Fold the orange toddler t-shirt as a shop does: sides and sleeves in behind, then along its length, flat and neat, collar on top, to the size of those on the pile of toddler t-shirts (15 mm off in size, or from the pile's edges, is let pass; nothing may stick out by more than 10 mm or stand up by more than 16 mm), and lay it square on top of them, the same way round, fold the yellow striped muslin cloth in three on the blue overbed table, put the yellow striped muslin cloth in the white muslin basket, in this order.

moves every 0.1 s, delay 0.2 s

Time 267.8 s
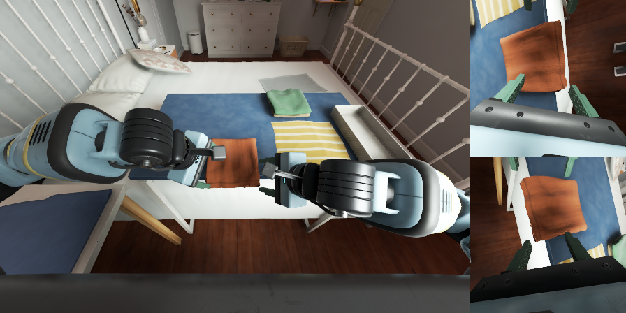C551 R518595308458573554500441581066e614577274 L487593311536586537473547416088e390558283 E500552

R493505501501500500500 L498506497505493493500
R494504501501500500500 L498508498505494494500
R495504501501500500500e497500502 L500509498505496495500e494509493
R496504500501500500500 L500509498504496495500
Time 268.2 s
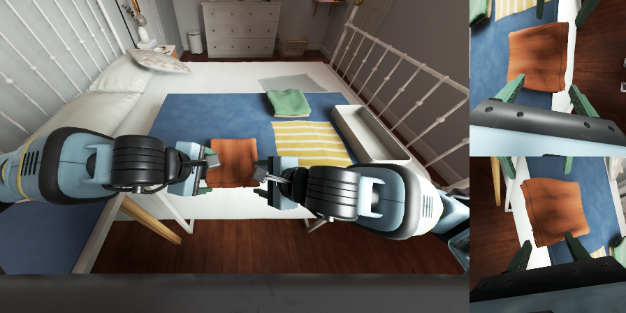C551 R515597308458572555500440580066e612579274 L486595310539579547489555417088e387563279 E500552

R496503500 L499509497504496495500
R497502500501500500500 L499507498504497496500
L500504499502498498500
hold
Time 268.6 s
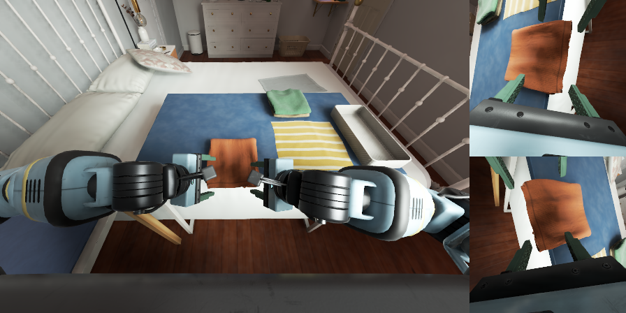C551 R513599309458572556500439579066e610580275 L486599309542573554498561420088e385567275 E500552

L500500500
hold
hold
R501502501501500500500 L499502500501500500494
R502504501502500500500 L499504500502500500500
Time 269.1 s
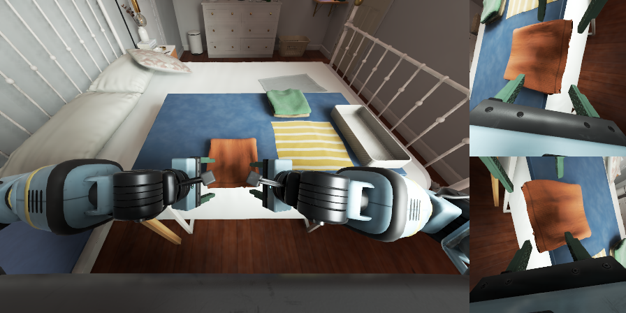C551 R513599309458571556500438579066e610580275 L486599309542572555500561421088e385568275 E500552

R504506500503500500500 L499505499503500500494
R504506499503500500500 L498506499504500500494
R504507500504500500500 L497507499504500500494
R505508501504500500500 L497508499504500500494
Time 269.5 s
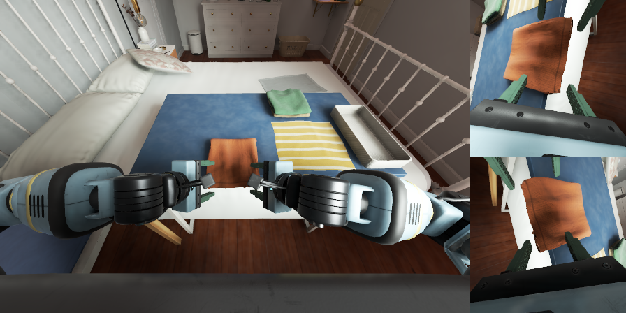C551 R514601309458570558500436577066e612581272 L485601309542570558500564423076e385570274 E500552

R505508500504500499500 L498508499504500500493
R504507500504499500500 L499507499504500499500
R504506501503500500500 L498505499503500499500
R503505501502500500500 L498504499503500500500
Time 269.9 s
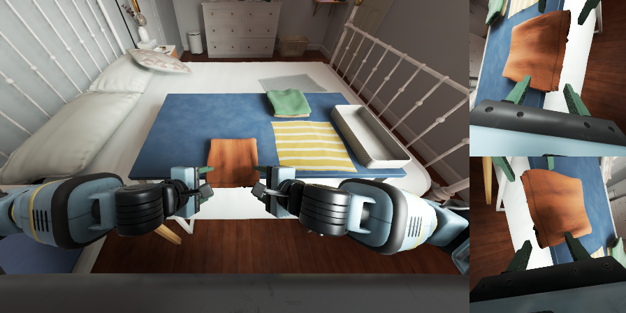C551 R516604309458566562500431573066e615583269 L484604308542566562500569427066e383573271 E500552

R501502500
hold
hold
R500500500
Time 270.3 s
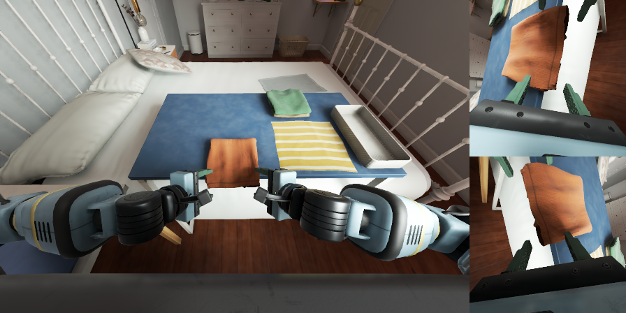C551 R517606309458564564500430571066e616583267 L483606308543564564500571430066e383574269 E500552

hold
R500502501501500500500 L500503501
R500504502 L501505502e502510496
R500504502e498510494 L503505502501501500500e506531484
R501502503e496517489 L501505503e509546471
R501501504e496513491 L498505504500500501500e508537474
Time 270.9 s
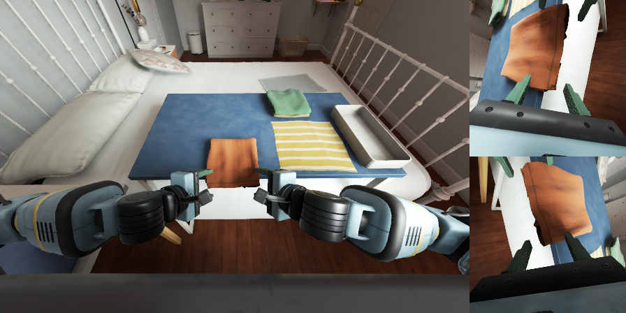C551 R517607309458564564500429570066e616585266 L484607308543563564500571430066e384580266 E500552

R500501505501500500500e498504497 L497504505e506520486
R500500507 L499502508
R500500508 L501502509
R501500507 L501501508
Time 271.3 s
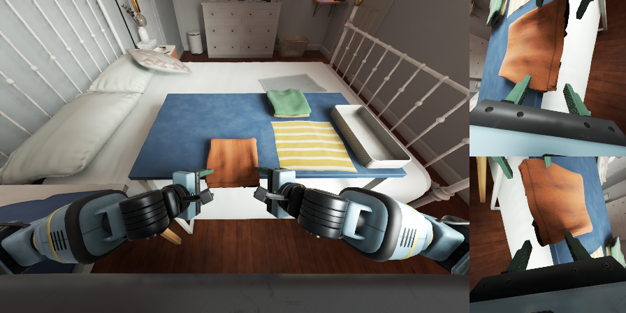C551 R517607311458563565500428570066e615588264 L483608310542564564499571430066e386590259 E500552

R500499505 L500500506
R500495503 L500496504
R500492502 L500493503
R500492501 L500491502
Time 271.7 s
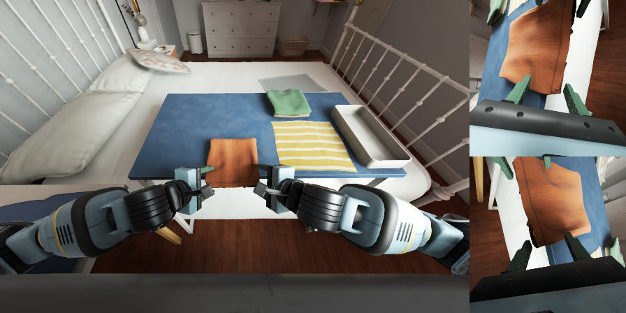C551 R517607314458563565500428570066e615588265 L484608314542563565499572430066e387590261 E500552

R500492501 L500491501
R500493501499500500500 L500492500
R500494500 L500492500499500500500
R500494500499500500500 L500492500
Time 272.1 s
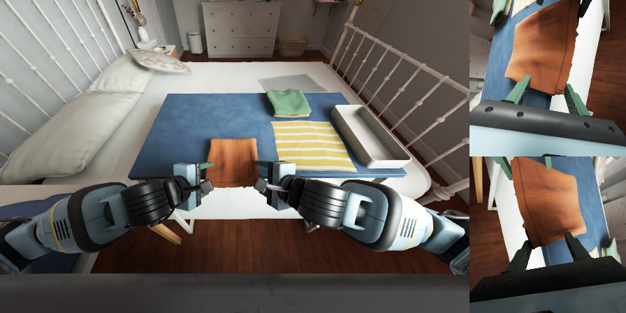C551 R517603315458563565500429570066e614586267 L484605314542563565499572430066e387589262 E500552

R500494500 L500493500
R500494501 L500494501
R500494502 L500494502
R500495503 L500494502
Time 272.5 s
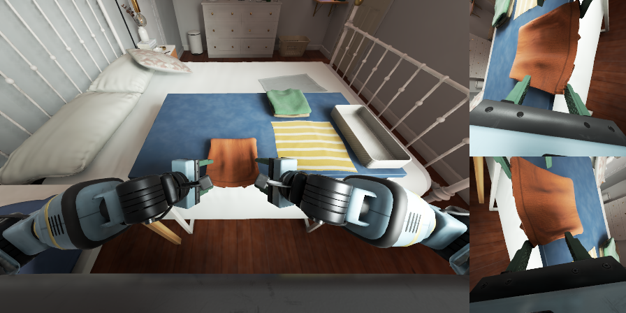C551 R517601315458564564500429571066e614585268 L484602314542564564499571430066e388587264 E500552

R500496503 L500495503
hold
R499499500 L500499501
hold
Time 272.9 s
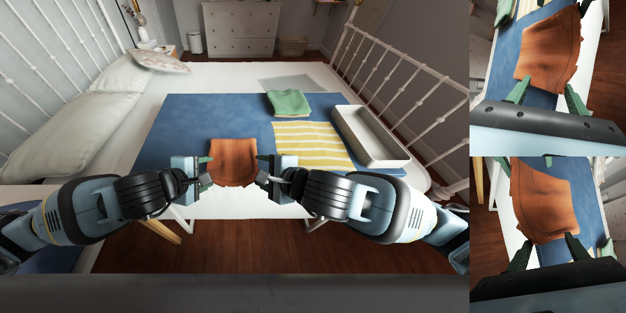C551 R517599316458564564500429571066e614584269 L484599316542564564499571430066e388586265 E500552

R500500500
hold
hold
R500502501500501500497 L501501500499500499497
R499505502 L501503500
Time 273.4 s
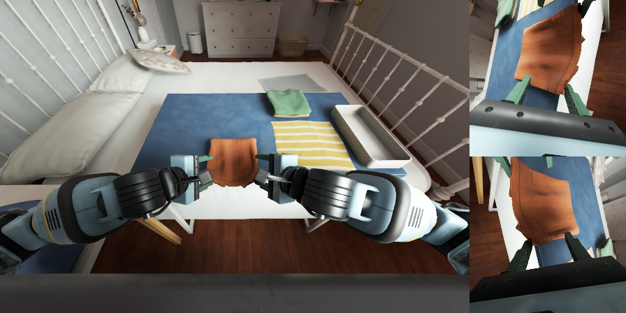C551 R517598316458564564500429571066e614584269 L484599316542564564499571430066e388586265 E500552

R498505502500500500497 L501504501500500500497
R498504502 L501503501500500500500
R499503502500500500497 L501503501500500500497
R499503502 L501503501
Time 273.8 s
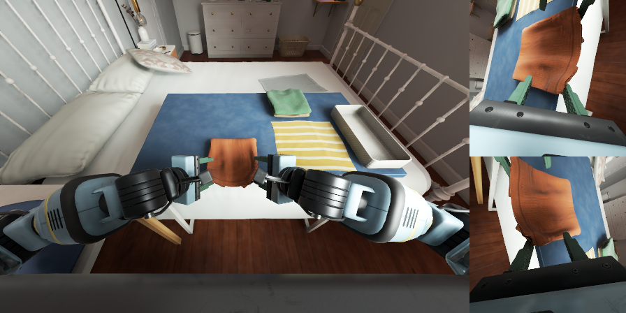C551 R516600317458564564500429571060e613585269 L484601316543564564500570429060e388587265 E500552

R499502501500500500497 L500502500500500500497
R500502500 L500502499
R500502499500500500497 L500501499500500500497
L500501499
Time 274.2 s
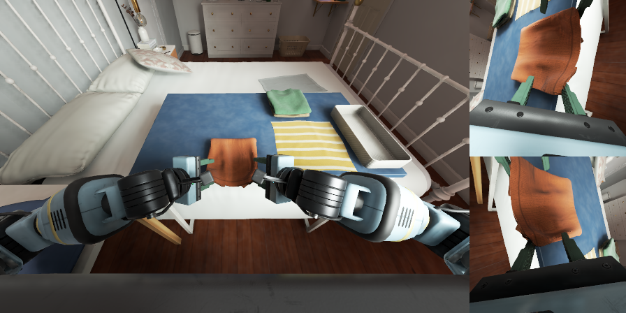C551 R516601317458564564500429571054e613586269 L484602316543564564500570429054e388587264 E500552

R500501499500500500497 L500501499500500500497
R500501498 L500502499
R500501498500500500497 L500501499500500500497
R500502499 L500501499
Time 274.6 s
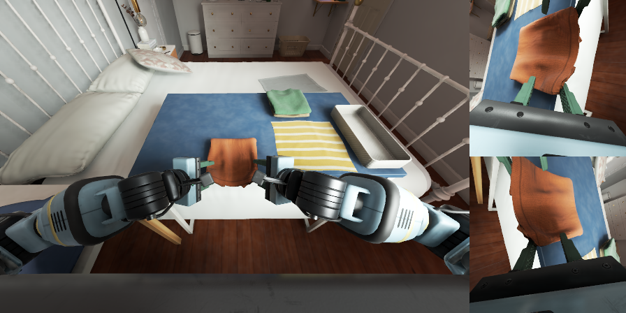C551 R516602316458564564500429571048e613586268 L484602315543564564500570429048e388588264 E500552

R500502499500500500497 L500502499500500500497
L500502498
R500501499500500500497 L500501498500500500497
R500502499 L500501499
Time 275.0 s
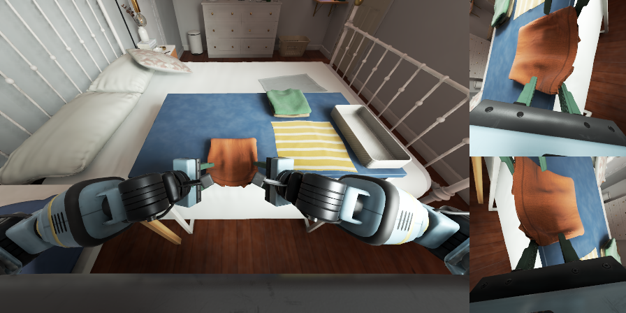C551 R516602316458564564500429571042e613586268 L484603315543564564500570429042e388588264 E500552

R500502498500500500497 L500502499500500500497
L500502499
R500501499500500500497 L500501498500500500497
R500501499 L500501499
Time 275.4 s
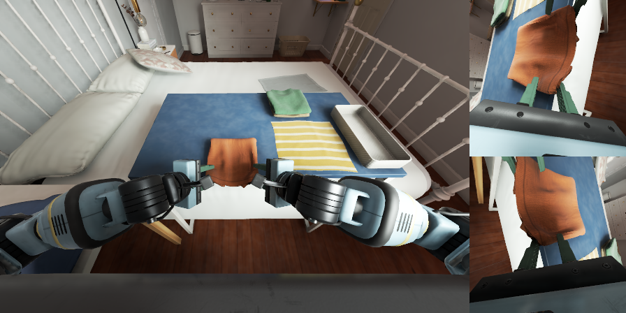C551 R516603315458564564500429571036e613587267 L484603314543564564500570429036e388588263 E500552

R500502499500500500497 L500502499500500500497
R500502499
R500501499500500500497 L500501499500500500497
R500501498 L500501499
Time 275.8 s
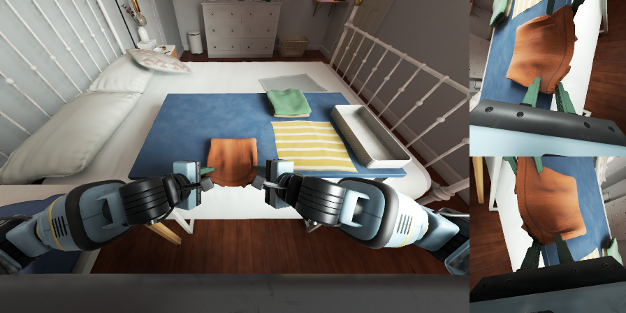C551 R516604315458564564500429571030e613587267 L484604314543564564500570429030e388589263 E500552

R500501498500500500497 L500501498500500500497
R500501499 L500501498
R500502499500500500497 L500502499500500500497
R500502499 L501502499
